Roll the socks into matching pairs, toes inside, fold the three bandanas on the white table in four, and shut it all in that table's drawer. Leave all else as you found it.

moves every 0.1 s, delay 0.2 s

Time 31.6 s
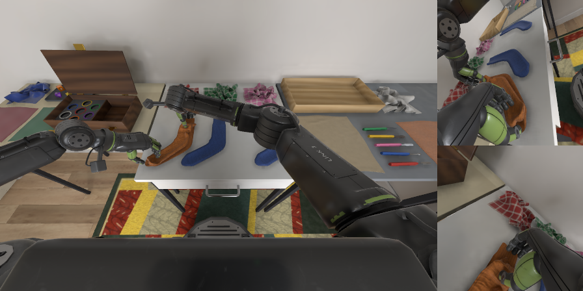C555 R464618370499600500490500599041t515519624i521575626m504575625r488575622l472577609e538568314 L438618320500600500417500444040t515481624i521426625m504426625r488428622l472425610e371558251 E500555

R501499502 L497499497
L498500497
R500500501 L498500497
R500500501 L498500497
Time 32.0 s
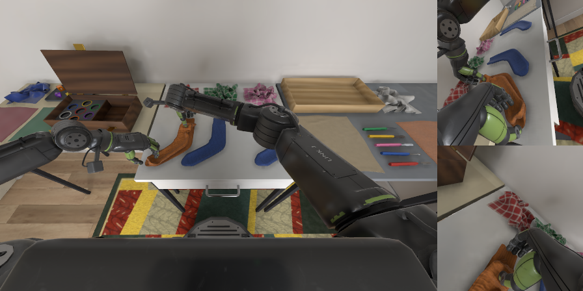C555 R464618371499600500490500599042t515518624i521575626m504575625r488576622l472578609e538567314 L436618320500600500417500444040t515481624i521425625m504425625r487425622l472424609e370556249 E500555

R501500501
hold
hold
hold
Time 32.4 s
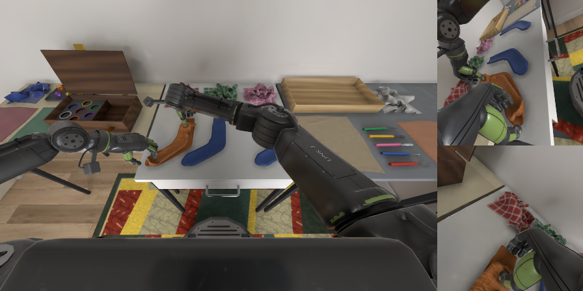C555 R464618372499600500490500599042t515518624i521575626m504575625r488576622l472578609e537567314 L435617319500600500417500444040t515481624i521425625m504425625r487425622l472424609e370555248 E500555

hold
R501497499502499500500t500505501i500494500m500494500r500494500l500494500 L501501499500500499500
R500493498503498500500t500510501m500490500r500489500 L501502499
R500491499504498500500t500510500i500494500m500495500r500495500l500494500 L501503499
R501491499505498500500t500505500i500494500m500495500r500495500l501495500 L501504499
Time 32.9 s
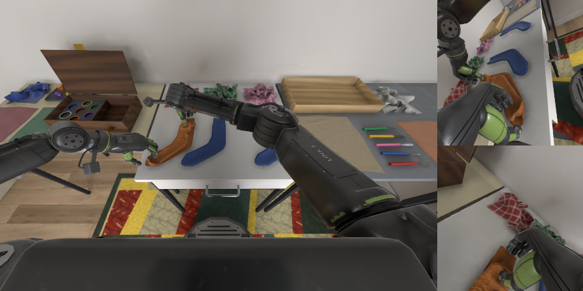C555 R464617372500600501489499599037t515520624i521572626m504572625r488573622l472575609e538567314 L435618319501600500417500444040t515481624i521425625m504425625r487425622l472424609e370555248 E500555

R501493500506498501500t500503499i500497500m500499500r500494500l501492500 L501504499
R501495501507498501500t501507498i500495499m500496499r500493500 L501504499
R502499504511498501500t500503499i500498499m500499499r500494500l500494500 L501505499
R503501506514497502500t501506499i500495499m500498500r500500499l500499500e511502502 L501505499
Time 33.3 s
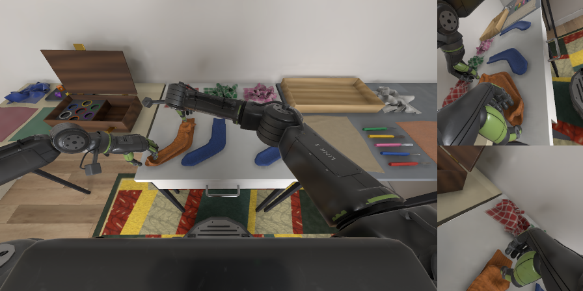C555 R463613372499600509486491599023t515529624i521566626m504566625r488564622l473567609e540566315 L435619319501600500417500444040t515481624i521425625m504425625r487425622l472424609e370556248 E500555

R503503505514497503500t500498500i500500501m500500501r500504500l500503500e511503502 L501505499
R502503503512498502500t500503500i500498500m500499500l500504500 L501504499
R501506500508499501500t499495501i500502500m500501500 L501504499
R501508498505500501500
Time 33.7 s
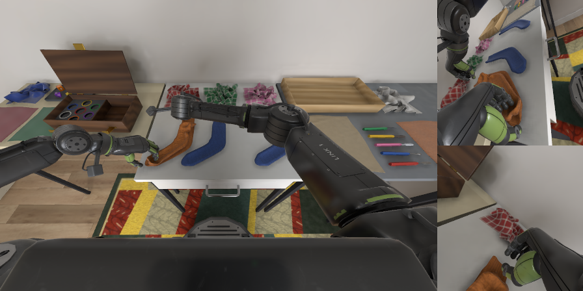C555 R464613375495596528483472594017t515533623i521563625m504565625r488564621l473565609e545567316 L435621319501600500417500444040t515481624i521425625m504425625r487425622l472424609e370556248 E500555

R501510498503500501500m500501500 L501503500
R501510498503500501500
R501510498 L501502499
R501510497502500500500
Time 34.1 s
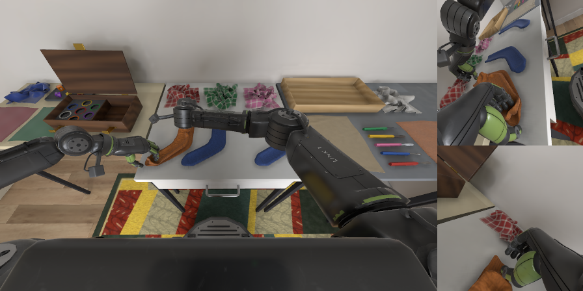C555 R464616376494594534482465592021t515529624i521564625m504565625r488565622l473567609e546570315 L435622319501600500417500444040t515481624i521425625m504425625r487425622l472424609e370557249 E500555

hold
hold
hold
hold
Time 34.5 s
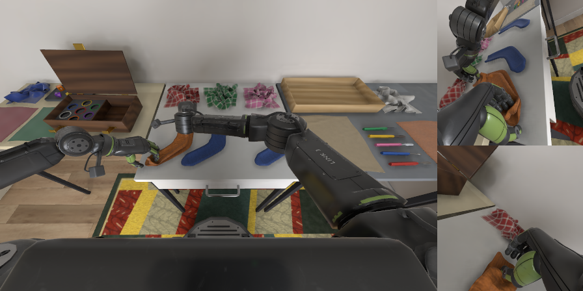C555 R464619375493593537483463591022t515529624i521565625m504565625r488565622l473567609e546573314 L435622319501600500417500444040t515481624i521425625m504425625r487425622l472424609e370557249 E500555

R501501501 L501501499
R501501502
R501501503
R501501503
R501500504
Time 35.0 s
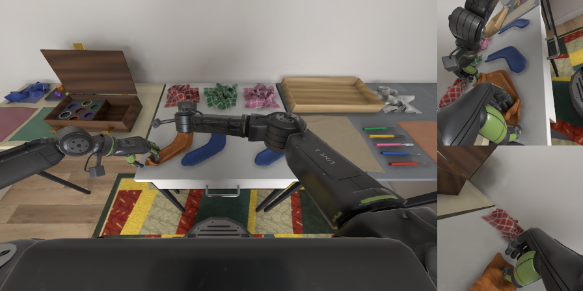C555 R464619376494593537483463591022t515529624i521565625m504565625r488565622l473567609e546573314 L435622319501600500417500444040t515481624i521425625m504425625r487425622l472424609e370557249 E500555

R501500505500501501500 L500501499
R501500505
R501501505
R501501505 L501501499
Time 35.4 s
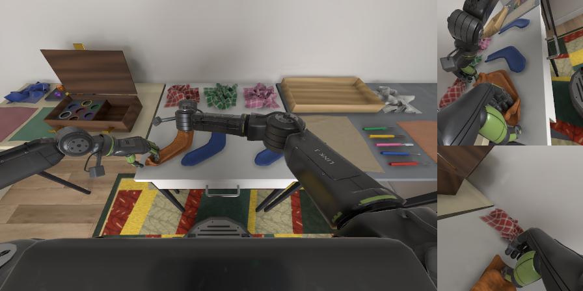C555 R464619378493593536484463591022t515529624i521565625m504565625r488565622l473567609e545573314 L435622319501600500417500444040t515481624i521425625m504425625r487425622l472424609e370557249 E500555

R501501505
R501500505 Lm501500500
R501500504 L501502499
R501500503
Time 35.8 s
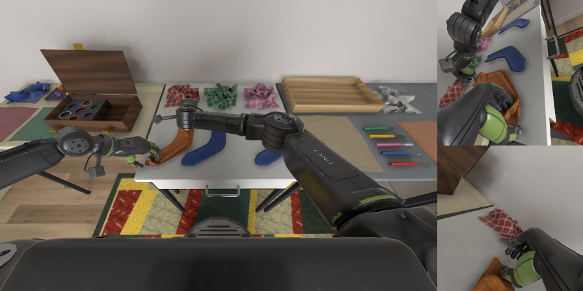C555 R464620381493593536484463591022t515529624i521565625m504565625r488565622l473567609e544573314 L435622319501600500417500444040t515481624i521425625m504425625r487425622l472424609e370557249 E500555

R501501502
L501501499500500501500m500500501
R501500500
Li501501501
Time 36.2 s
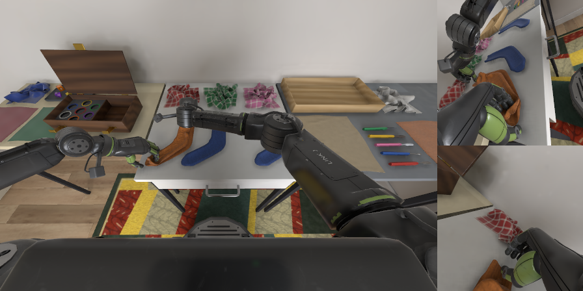C555 R464620382493593536484463591022t515529624i521565625m504565625r488565622l473567609e543573314 L435622319501600500417500444040t515481624i521425625m504426625r487425622l472424609e370557249 E500555

hold
R501500499 Lt500495500i500505500m500506500r500505500l500505500
R502495499501499500500e502492503 L501502500i500507500
R504488499501497500500 L502503500t500495500i500507500m500506500r500505500l500505500
R506484499501496500500 L503503500t500495500i500506500m500506500r500505500l500505500
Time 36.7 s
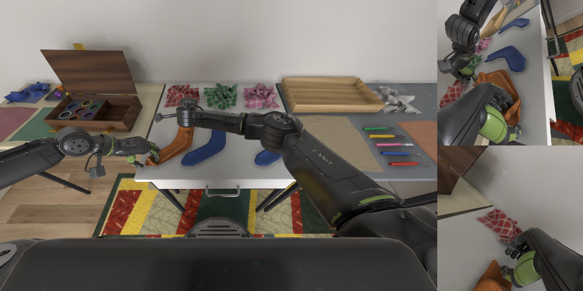C555 R464619382493593537484463591022t515529624i521565625m504565625r488565622l473567609e543573314 L435622319500600500417500444038t515480625i521427626m504427626r487426622l472424609e370557249 E500555

R507484498501495500500 L503503500t500496500i500507500m500505500r500505500l500505500
R507484498502495501500 L503503500t500496500i500507500m500505500r500505500l500505500
R508485497502494501500 L503503501t500495500i500507500m500505500r500505500l500505500
R510489497502493501500 Lt500495500i500507499m500505500r500505500l500505500
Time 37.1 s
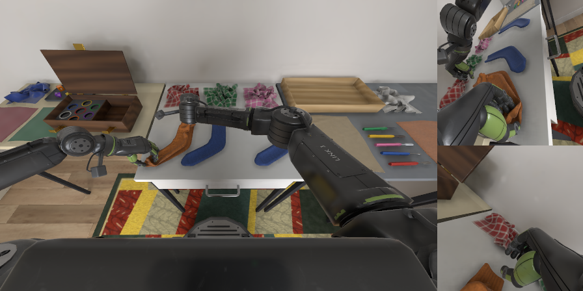C555 R466613382491592538479461590022t515529624i521565625m504565625r488565622l473567609e548569316 L436622320500600500417500444024t515474625i521435626m504435625r487433622l472431609e370557249 E500555

R512492497502491501500 L502503500t500495500i500507499m500505500r500505500l501505500
R515495496502489501500 L503502500t499495500i500506500m500505500r500505500l501505500
R517497495502487501500 L503502501t499495500i500505500m499504500r500505500l500505500
R519499494502486502500 L503502501t500495500i500505500m499504501r500505500l500505500
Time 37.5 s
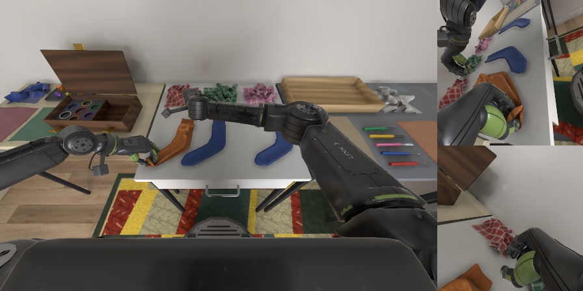C555 R469608381486591539470458586022t515529624i521565625m504565625r488565622l473567609e557567317 L437622320500600500417500444011t516468625i521443625m505441625r487439622l472438609e371558250 E500555

R521498493502485502500e537492496 L503502500t500494500i500506499m500504500r500505500l500505500
R523499492503485502500e536491495 L503502500t500493499m500505500r500505500l500505500
R523498491503486502500 L504503501t500493499i500505498m500505500r500506500l500505500
R523500491502487502500 L504502501t500496499i499503499m500505500r500506500l500505500
